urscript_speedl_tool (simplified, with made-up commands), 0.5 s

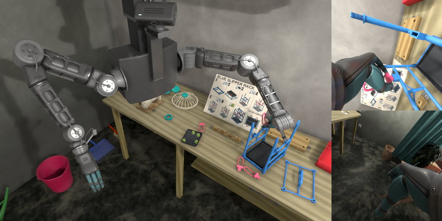R -337 829 565, 0 100 0, 54 0 -84, 96, tips 15 -12 123, 21 106 124, 4 106 125, -13 107 122. L 564 886 936, -40 75 53, -81 -2 -59, 18, tips 16 -25 124, 16 -70 125, 6 -45 63, -11 -43 55. Base. Camera 1078, -2 63 78, 100 3 0

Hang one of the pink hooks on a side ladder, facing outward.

right: speedl(in_tool([0.000, 0.000, 0.000, 0.00, 0.00, 0.00]), a=5)
right: rq_move(0)
right: set_thumb([0.000, 0.000, 0.000])
right: set_index([0.000, 0.000, 0.000])
right: set_middle([0.000, 0.000, 0.000])
right: set_ring([0.000, 0.000, 0.000])
left: speedl(in_tool([0.012, 0.000, 0.013, 0.00, 0.00, 0.00]), a=5)
left: rq_move(248)
left: set_thumb([-0.003, 0.016, 0.004])
left: set_index([-0.003, -0.016, 0.004])
left: set_middle([0.000, 0.000, 0.000])
left: set_ring([0.000, 0.000, 0.000])
set_base([0.000, 0.000, 0.000])
